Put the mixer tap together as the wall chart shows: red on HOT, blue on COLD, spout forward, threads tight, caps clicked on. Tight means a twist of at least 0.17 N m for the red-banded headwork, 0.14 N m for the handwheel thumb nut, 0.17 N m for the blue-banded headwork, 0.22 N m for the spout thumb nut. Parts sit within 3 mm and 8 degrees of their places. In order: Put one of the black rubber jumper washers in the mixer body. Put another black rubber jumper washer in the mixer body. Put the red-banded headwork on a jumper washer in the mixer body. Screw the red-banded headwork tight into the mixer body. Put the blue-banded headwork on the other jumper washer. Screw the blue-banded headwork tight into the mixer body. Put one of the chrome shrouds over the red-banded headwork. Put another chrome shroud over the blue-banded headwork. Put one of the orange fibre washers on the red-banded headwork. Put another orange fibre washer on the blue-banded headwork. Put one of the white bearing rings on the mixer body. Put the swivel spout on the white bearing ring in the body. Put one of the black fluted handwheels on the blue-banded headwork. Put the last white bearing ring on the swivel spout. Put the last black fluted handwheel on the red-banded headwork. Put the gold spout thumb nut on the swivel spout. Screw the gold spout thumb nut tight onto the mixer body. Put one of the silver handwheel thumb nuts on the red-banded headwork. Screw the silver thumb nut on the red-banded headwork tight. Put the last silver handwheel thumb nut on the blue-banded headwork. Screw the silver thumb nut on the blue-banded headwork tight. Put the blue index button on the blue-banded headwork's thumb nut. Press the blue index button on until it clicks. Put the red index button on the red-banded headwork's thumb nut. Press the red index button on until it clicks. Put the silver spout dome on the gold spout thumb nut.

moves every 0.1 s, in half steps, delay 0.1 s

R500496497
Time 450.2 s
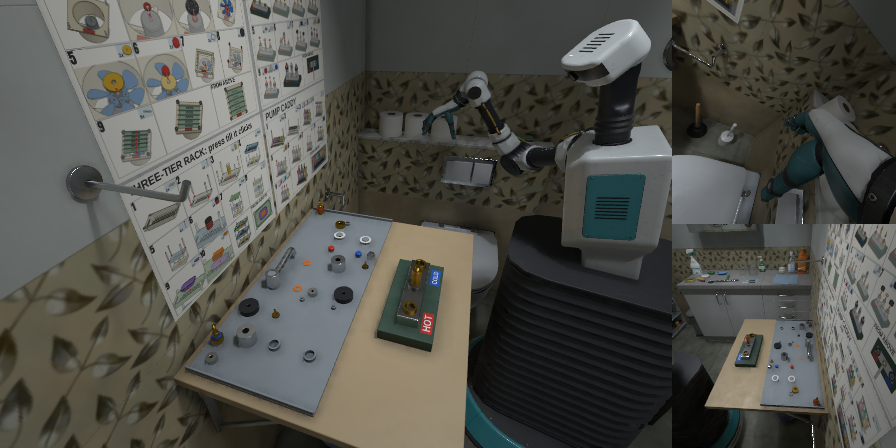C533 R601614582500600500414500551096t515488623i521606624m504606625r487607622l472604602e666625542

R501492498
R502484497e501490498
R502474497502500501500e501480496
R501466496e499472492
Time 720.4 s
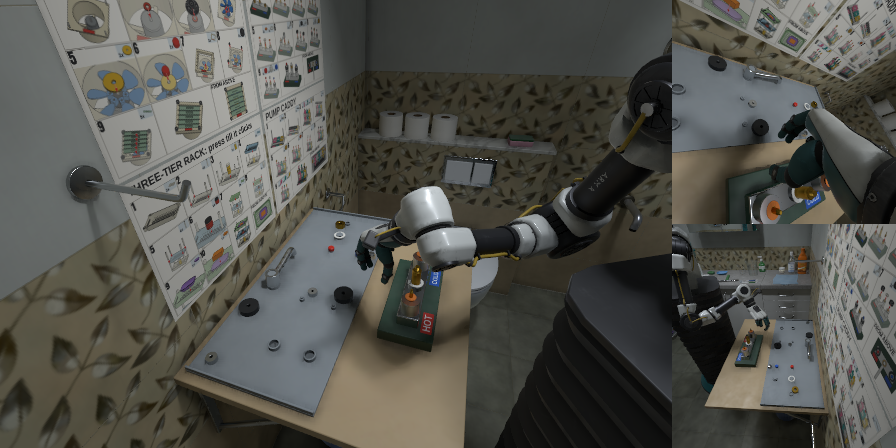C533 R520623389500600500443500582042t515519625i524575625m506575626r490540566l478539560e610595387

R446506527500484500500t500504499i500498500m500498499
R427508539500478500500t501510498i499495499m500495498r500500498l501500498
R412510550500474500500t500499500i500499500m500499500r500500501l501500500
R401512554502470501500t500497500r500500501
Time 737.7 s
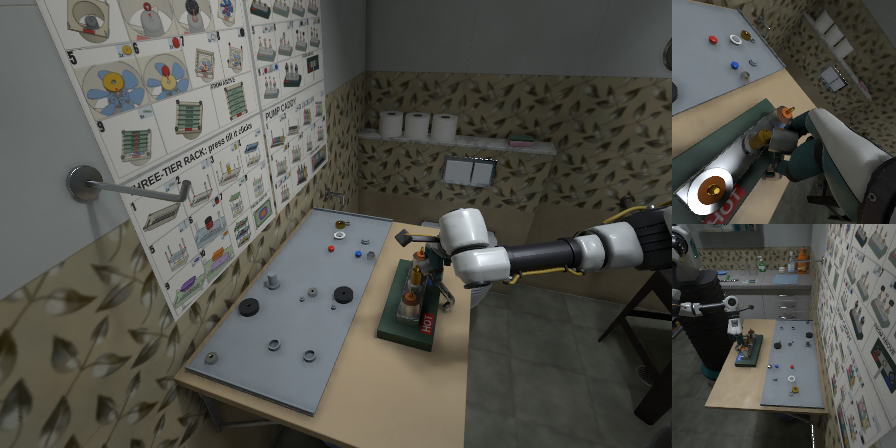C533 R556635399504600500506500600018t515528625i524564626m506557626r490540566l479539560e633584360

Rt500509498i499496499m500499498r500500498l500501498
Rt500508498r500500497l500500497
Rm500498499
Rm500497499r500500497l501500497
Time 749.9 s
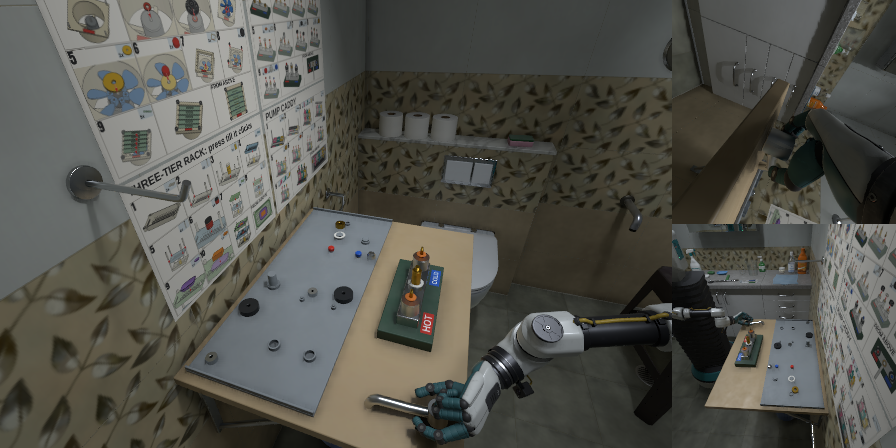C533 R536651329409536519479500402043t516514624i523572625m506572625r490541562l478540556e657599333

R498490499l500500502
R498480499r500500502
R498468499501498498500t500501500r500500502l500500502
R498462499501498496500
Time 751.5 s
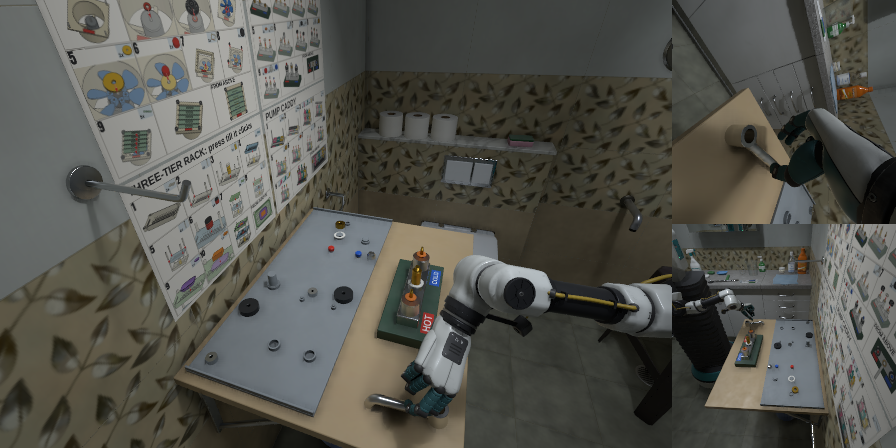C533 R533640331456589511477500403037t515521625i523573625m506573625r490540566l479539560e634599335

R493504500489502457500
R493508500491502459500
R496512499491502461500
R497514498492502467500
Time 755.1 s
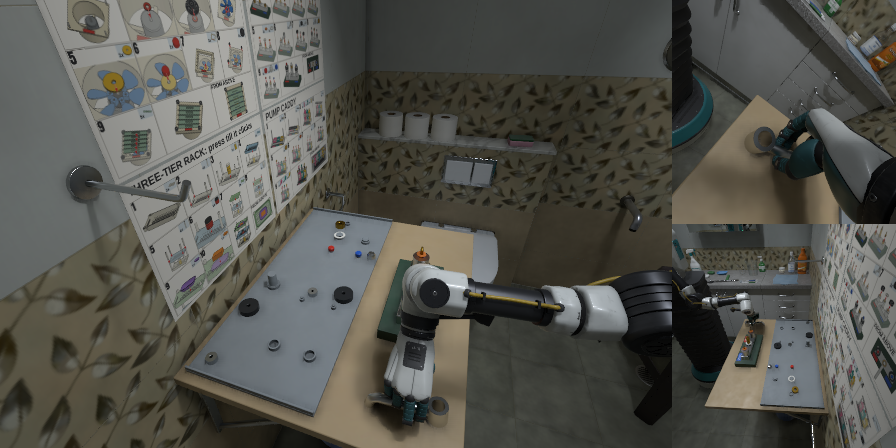C533 R534653332500600500469500405017t515532625i524562626m506565625r490540566l479539559e612594330

Rt501515495i499492497m500490498r500500497l501500498
Rt502523491i498491495m500488496
Ri498491496r500500497l501501497
Ri498490496r500500497l501500497
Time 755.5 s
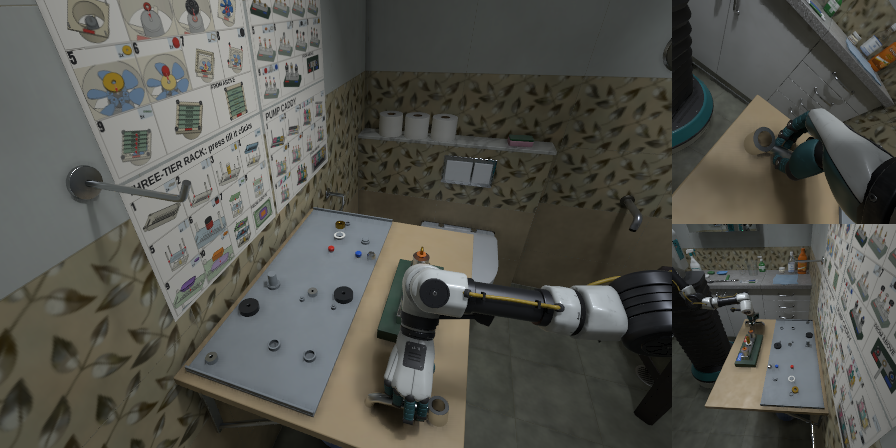C533 R534653332500600500469500405013t515533624i524560625m506562625r490540563l479539558e612594330

Rt502520493m499490496r500500497
Rr500500497l500500498
Rr500500497l500500498
R500490497
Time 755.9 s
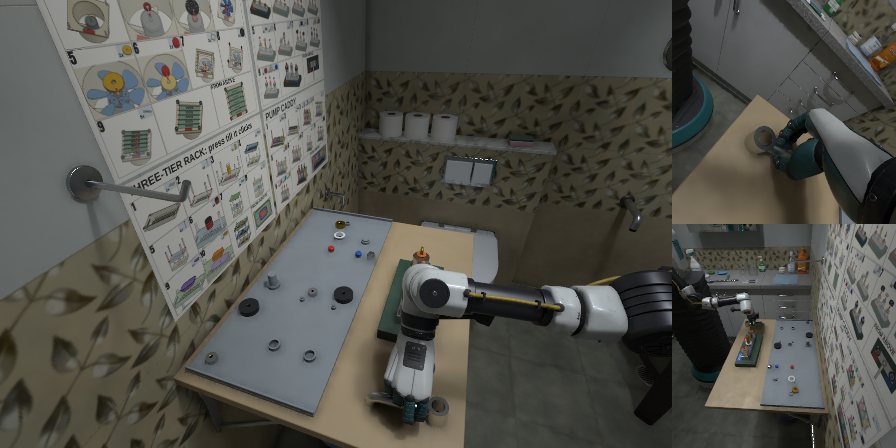C533 R534653332500600500469500405013t515534624i524561625m506562625r490540560l479539555e612594330

R500482497r500501497l500501498
R501470498
R503456500
R501450498m500489496r499501499l500501499
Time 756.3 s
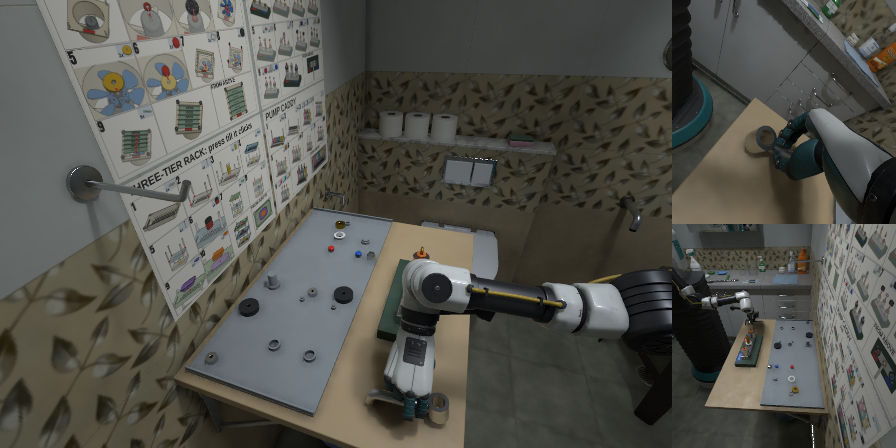C533 R534649332500600500469500405013t515534624i524561625m506562625r490541557l479540552e612594331

R501456498
R501470498
R501484498m499489495r500502499l500501499
hold
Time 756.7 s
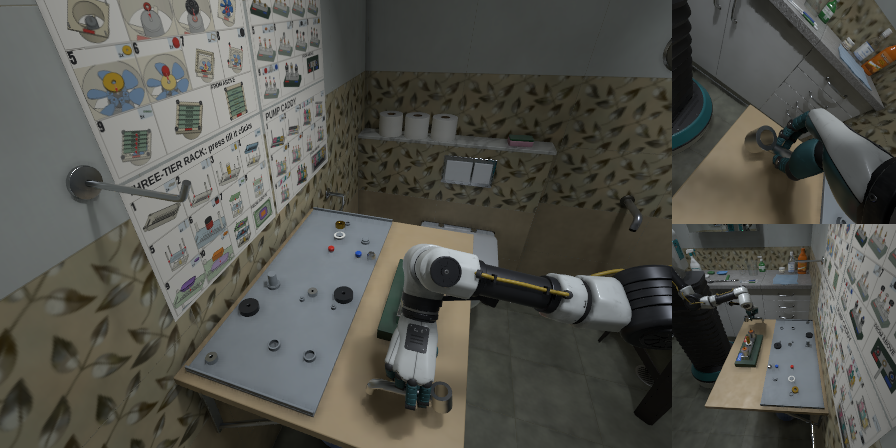C533 R534642332500600500469500405013t516533624i524561625m507562625r490542557l478541552e613594333

hold
R501486498
R503476500502502501500
R505460504502508501500
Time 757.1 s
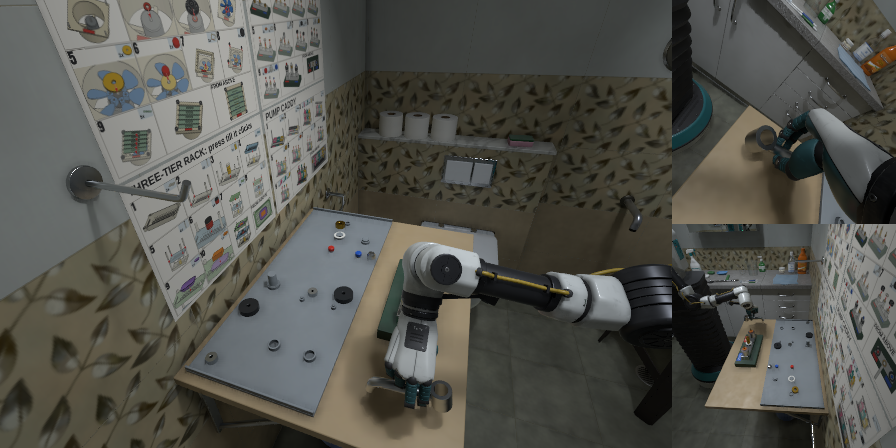C533 R534640332500600500469500405013t516533624i524561625m506561625r490543556l478542551e613593333

R508448513500518500500
R512438531500542503500
R519438548502564504500
R524442559502578504500
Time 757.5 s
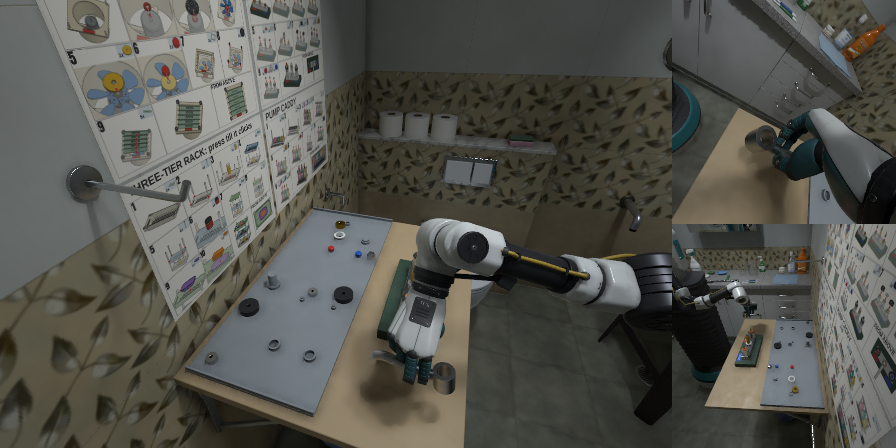C533 R535630337499600501448501415013t516533624i524561625m506561625r490543556l478542551e620593340

R525446565502584504500
R525452565503588502500
R523458564503588502500
R522466565503590502500
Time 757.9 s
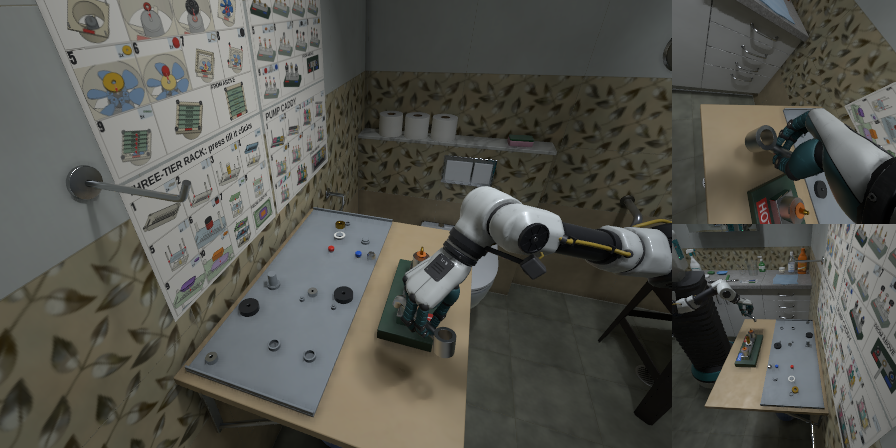C533 R540619352499600504408500461013t516533624i524561625m506561625r490543556l478542551e638588354

R522470565504588501500
R521474567506588499500
R521476570506590499500
R521480570504592498500
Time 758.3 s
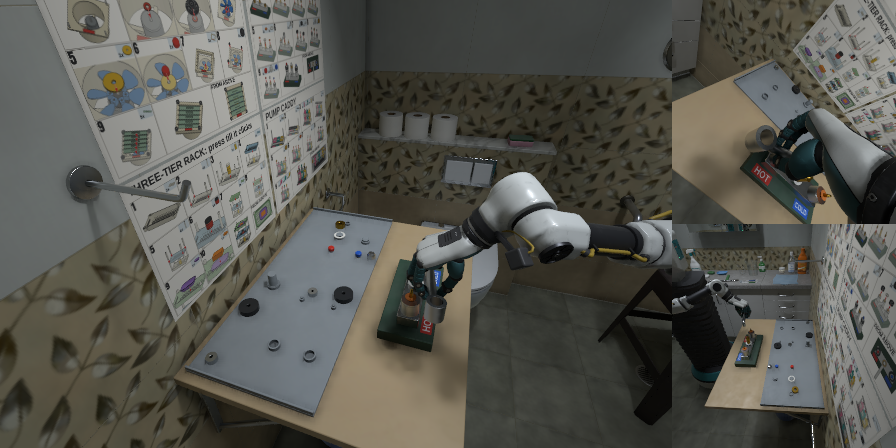C533 R545613366501600506403500524013t516533624i524561625m506561625r490543556l478542551e646585358

R522484568505590496500
R522490568505590494500
R521492570505590494500
R521498570504590495500
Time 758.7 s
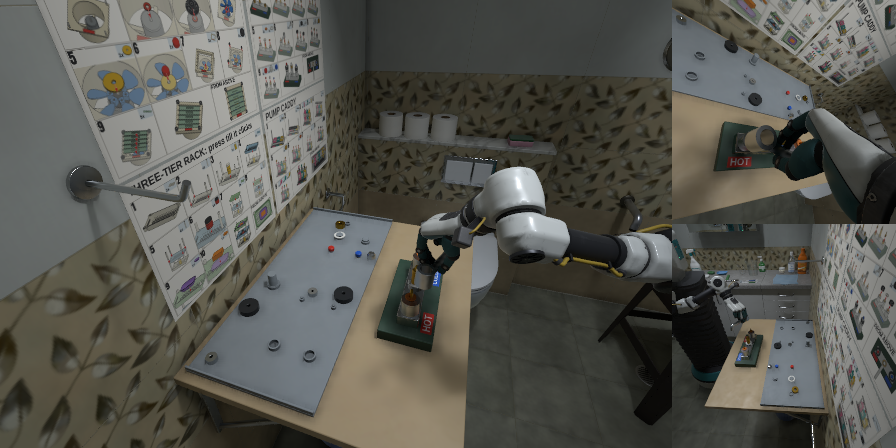C533 R550611381507600506439500579013t516533624i524561625m506561625r490543556l478542551e639589352

R523506566502588494500
R523520561500580493500
R518532550500568493500
R513538529501544496500
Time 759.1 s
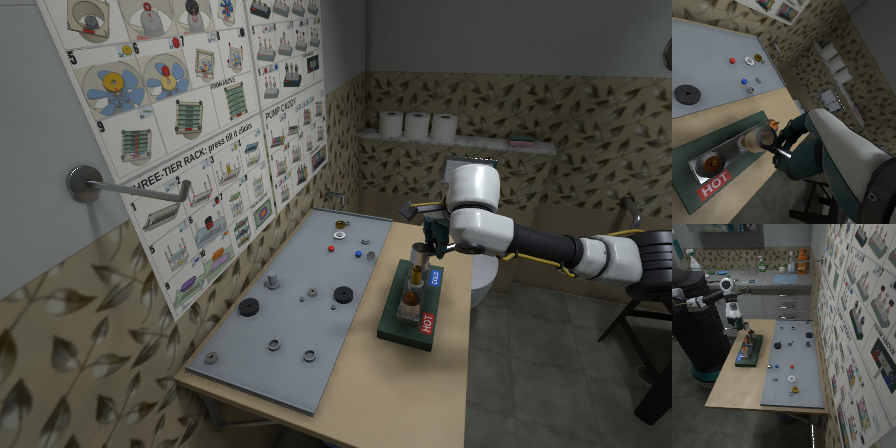C533 R555614396512599501494500600013t516533624i524561625m506561625r490543556l478542551e626589349

R507536510500520497500t501520493i499490497m500488494
R504528501501508498500
R502518497
R501512496
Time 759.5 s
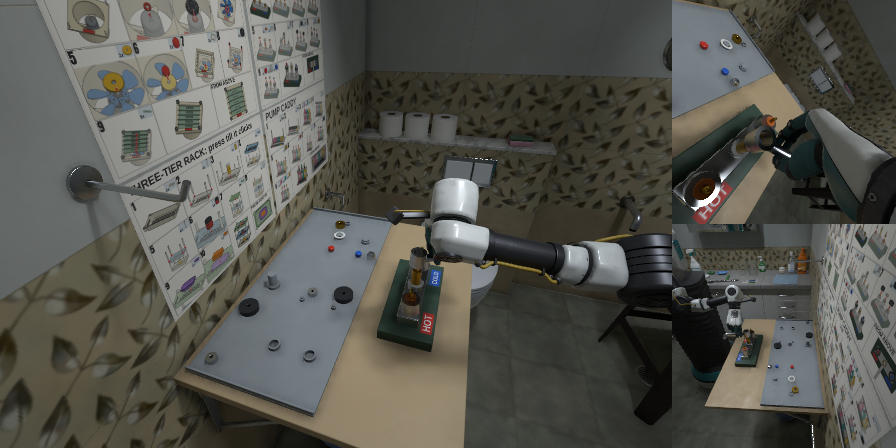C533 R556621399513599499509500600013t516533624i524560625m507561625r490543556l478542551e622589347

R501506498
R501500498
hold
hold
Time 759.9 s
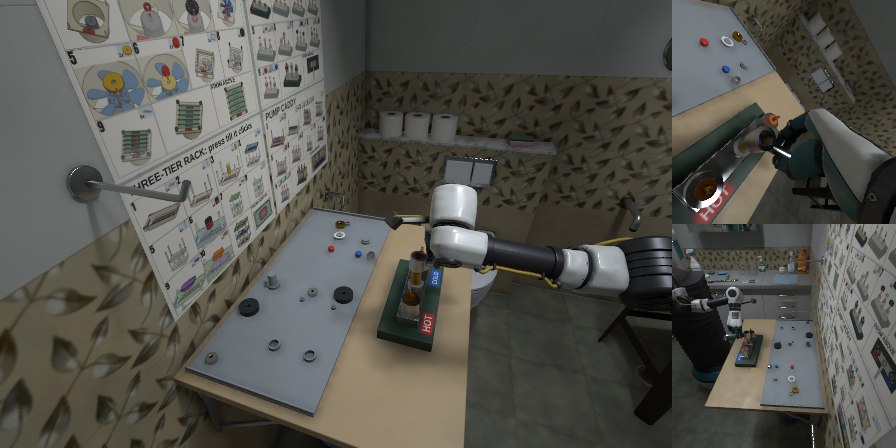C533 R556623398514599499509500600013t516533624i524560625m507561625r490543556l478542551e622590346

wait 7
R503496500496500499500
R504498501493500500500
R502498501
R501500498
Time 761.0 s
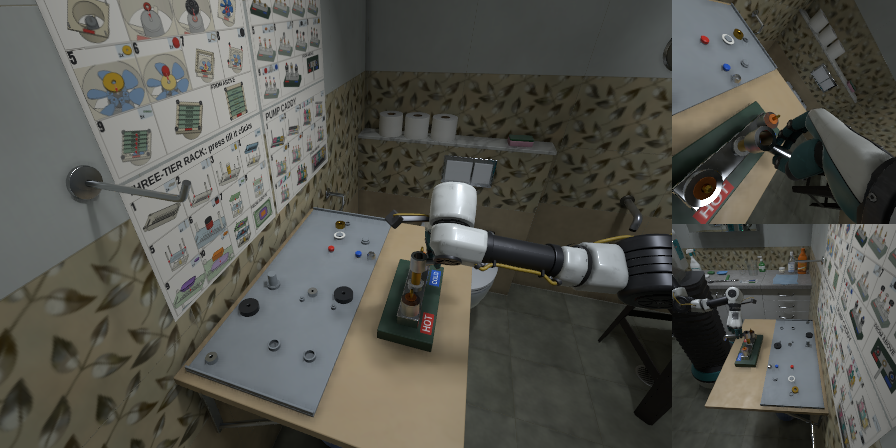C533 R556623399514599496509502600013t516533624i524560625m507561625r490543556l478542551e622589347

R500500497
R502500497
R501500498
R501502498
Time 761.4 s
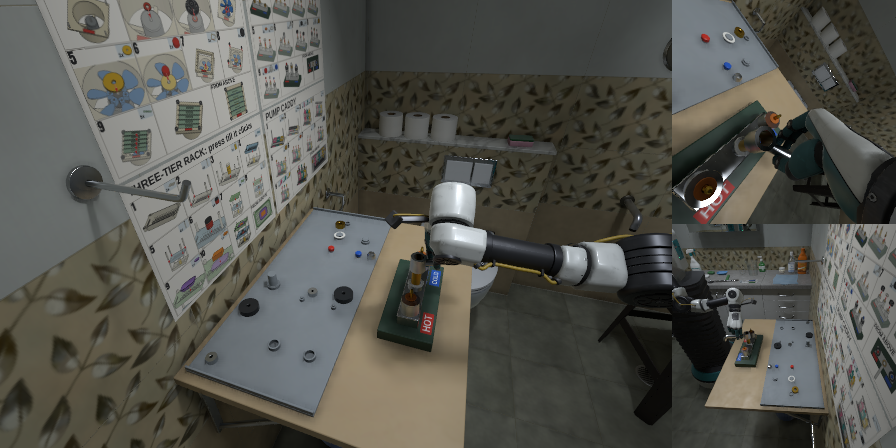C533 R556624399514599496509503600013t516533624i524560625m507561625r490543556l478542551e622589347

R500502497
R502500497
R501498498
hold
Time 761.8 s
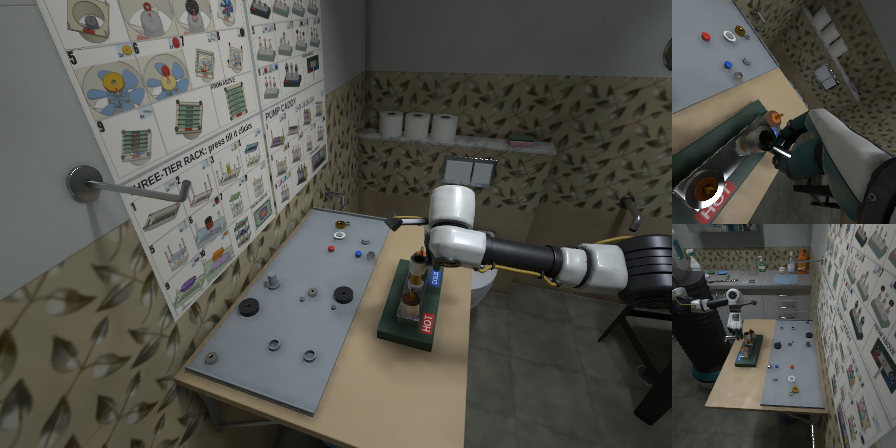C533 R556625399514599496509503600013t516533624i524560625m507561625r490543556l478542551e622590347

hold
Rt502521493i498491497m498488494
hold
hold
R502498497
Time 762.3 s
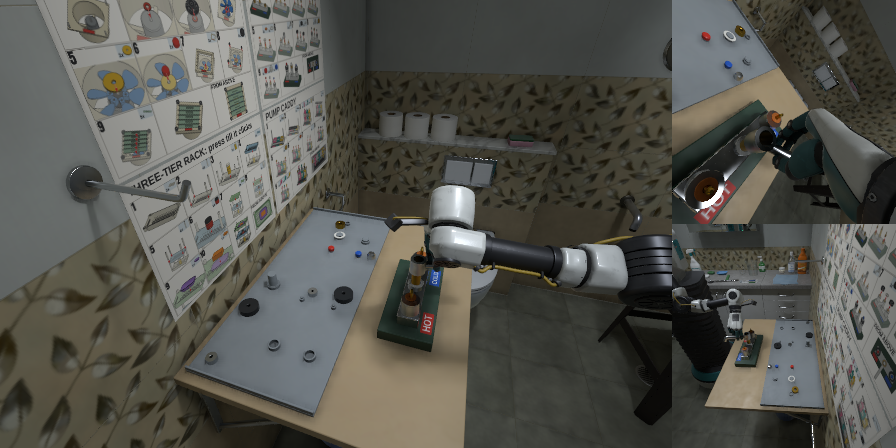C533 R556626399514599496509503600013t516533624i524560625m506561625r490543556l478542551e622590347

R502500497
R501502498
R501502498
R501500498
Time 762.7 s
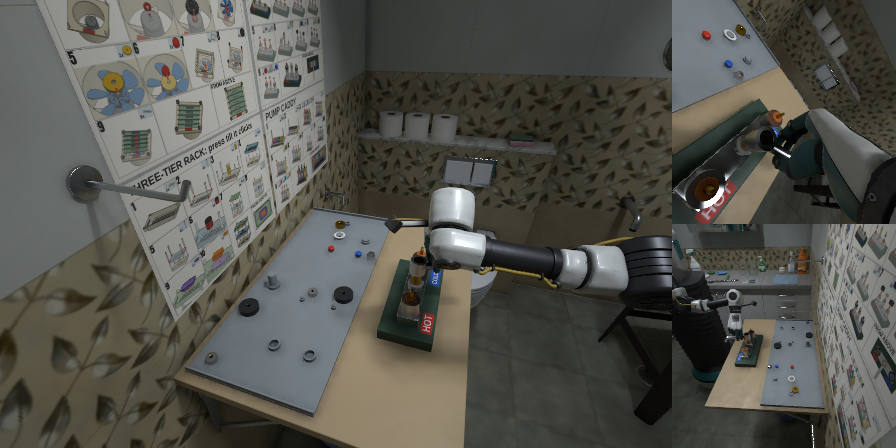C533 R556627399514599496509503600013t516533624i524560625m506561625r490543556l478542551e622590346

R503500500
hold
hold
hold
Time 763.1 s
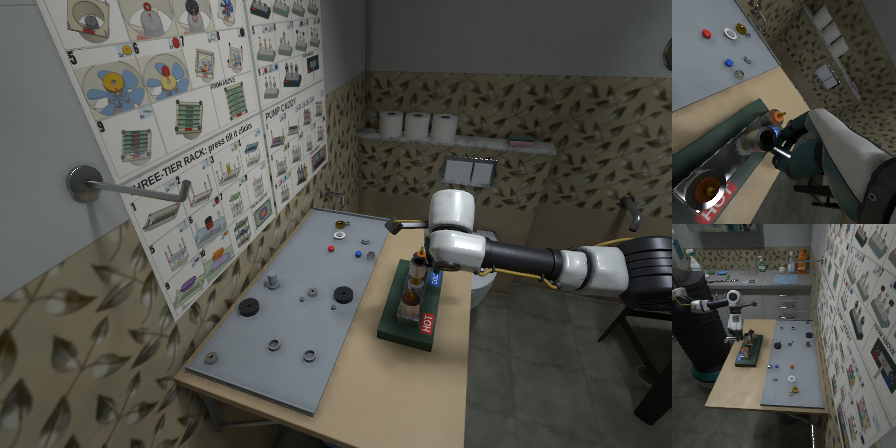C533 R556627399514599496509503600013t516533624i524560625m506561625r490543556l478542551e622590346

R501498498
R501500498
R501500498
R501502498
R501502498
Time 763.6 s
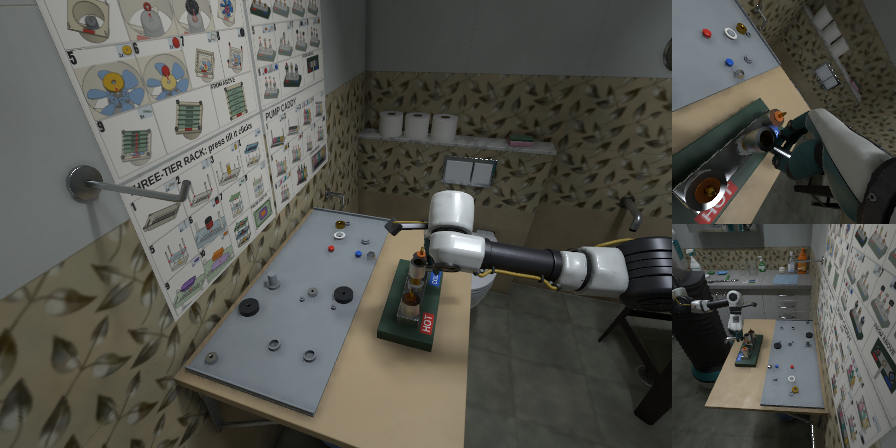C533 R556628399514599496509503600013t516533624i524560625m506561625r490543556l478542551e622590346

R502502497
R502500497
hold
hold
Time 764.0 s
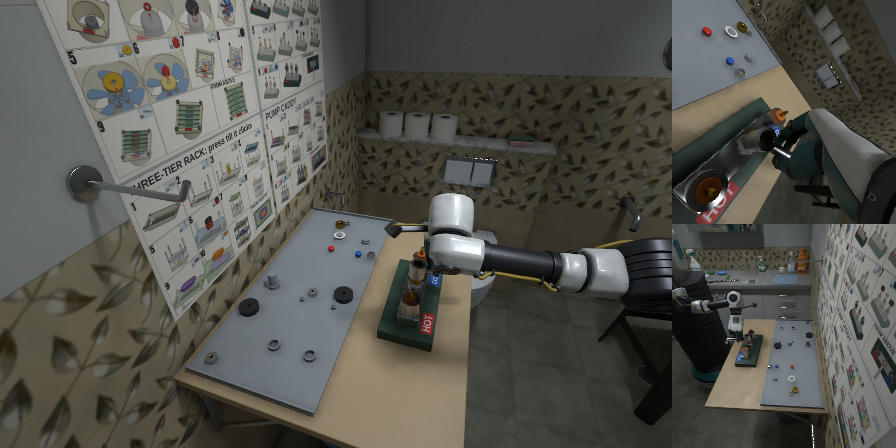C533 R556629399514599496509503600013t516533624i524560625m506561625r490543556l478542551e622590346

R501500498
R501502498
R501506498
R501508498
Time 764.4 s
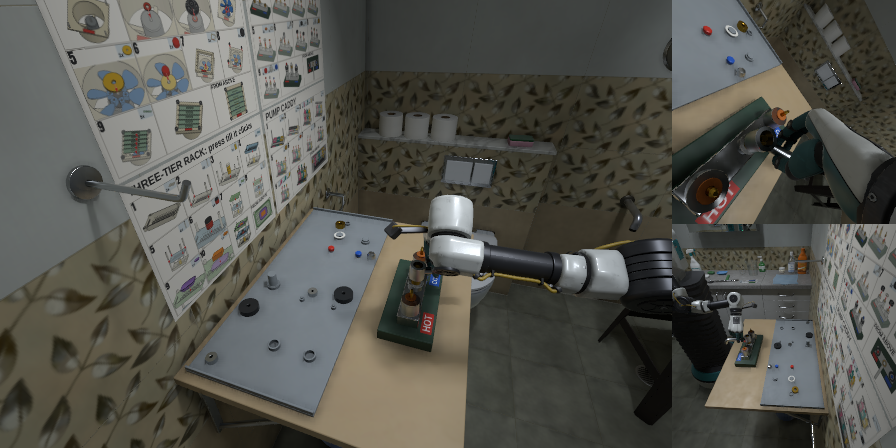C533 R556630399514599496509503600013t516533624i524560625m506561625r490543556l478542551e622591345

R501510498
R501508498
R501506498
R501504498
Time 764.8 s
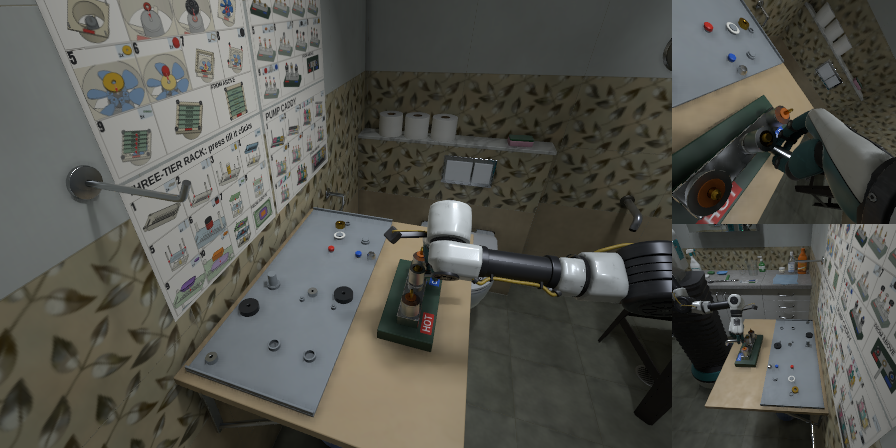C533 R556633399514599496509503600013t516533624i524560625m506561625r490543556l478542551e622591344

R502502497
hold
hold
R501498498503500500500t501516495i499494498m500491496
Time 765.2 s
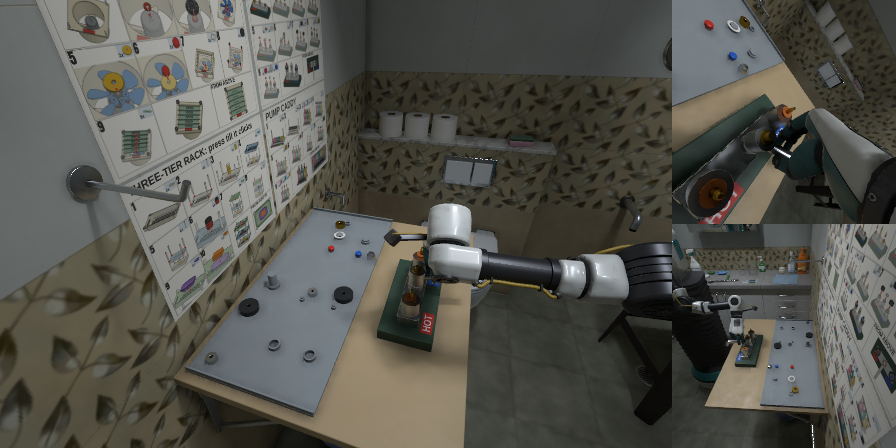C533 R556634399514599496509503600013t516533624i524560625m506561625r490543556l478542551e622591344

R501496498506500499500t500506499i500498500m500497499
R502482497506500499500t500499500i500501500m500501500
R502466497t500497500i500503500m500503500
R501444498t500495500i500505500m500505500
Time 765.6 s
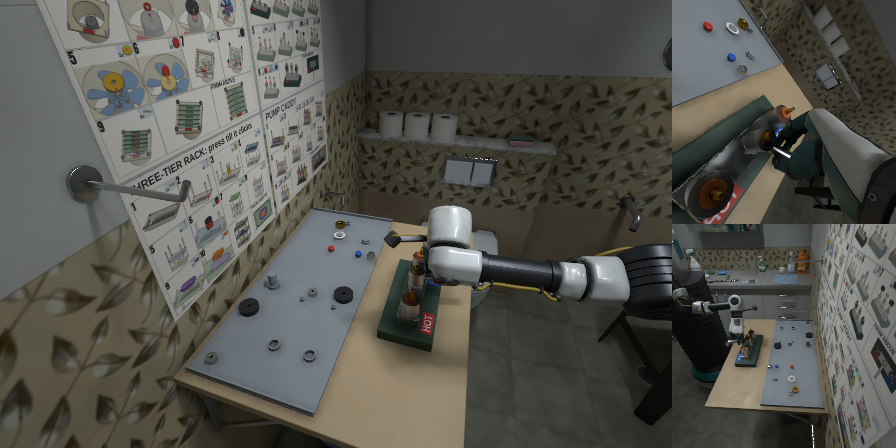C533 R556633399514599498509500600015t516531625i524561626m506562625r490543556l478542551e622592343

R501432498t499494500i500507500m500505500r500498504l500498504
R501438498i500505500m500504500r500499503l500499503
R501456498r500498507l501498506
R501476498r500500504l501500503
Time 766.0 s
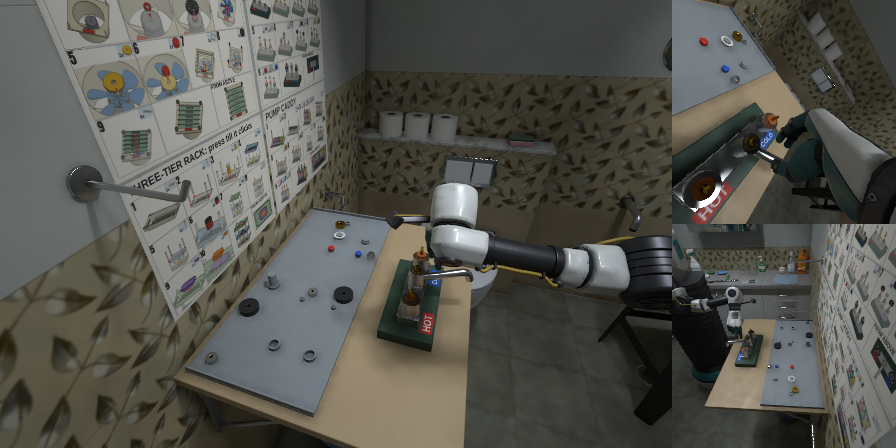C533 R556621399514599499509500600026t515526625i524567625m506567625r490542559l478540553e622590347

Rr500500504l500500503
Rr500500502l500500502
Rr500500502
Rt500501500 B500499501
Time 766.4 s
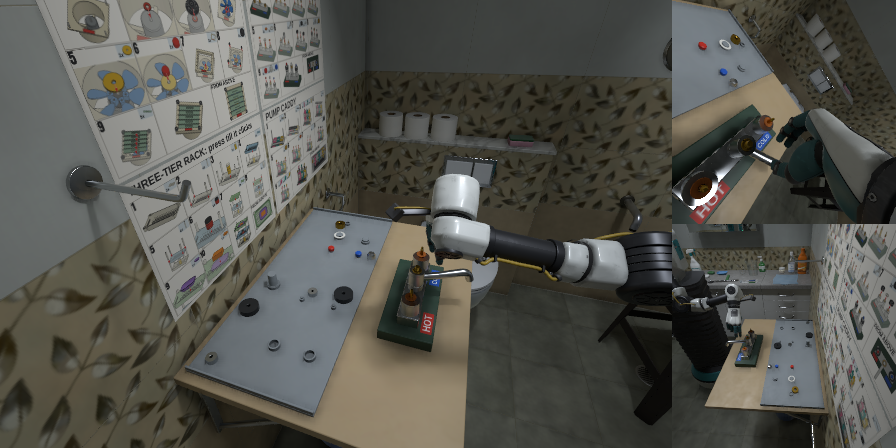C533 R556619399514599499509500600028t515525625i524568625m506568625r490541564l478540558e621589348

Rr500500502l501500501 B502495508
Rr500499501 B506487520
Rr500499501 B510477534
Rl500499501 B515468548
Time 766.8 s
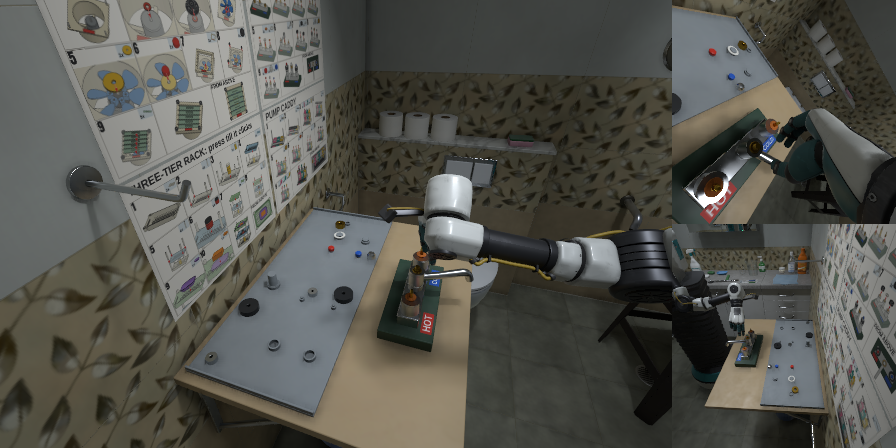C533 R550618398514599500505500600027t515526625i524568625m506568625r490541566l479540559e618589350

B519461558
B521456567
B522454571
B524453573
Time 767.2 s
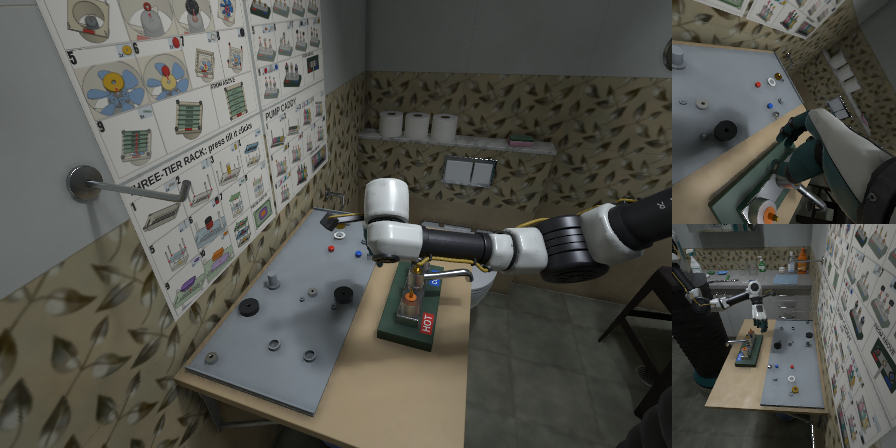C533 R517619397514599502486500599027t515526625i524568625m506568625r490540566l479539560e596589360

B523455569
B521457565
B518463557
B515469547
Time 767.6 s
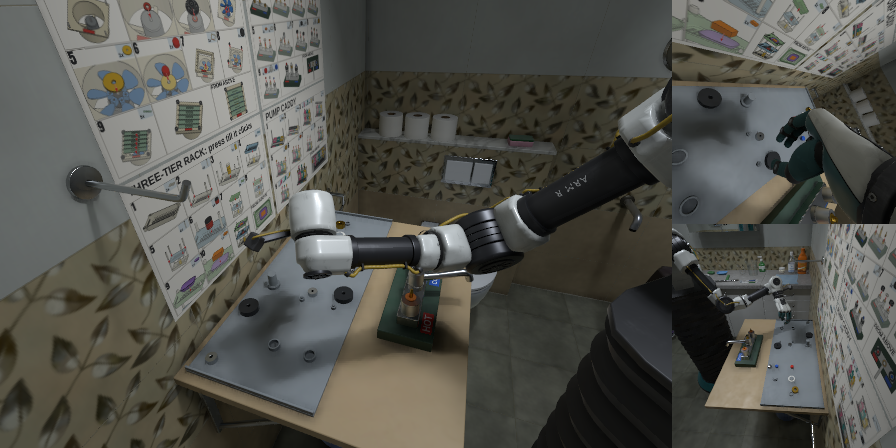C533 R483619388514599505467500594027t515526625i524568625m506568625r490540566l479539560e567589368

B510478533
B505488519
hold
hold
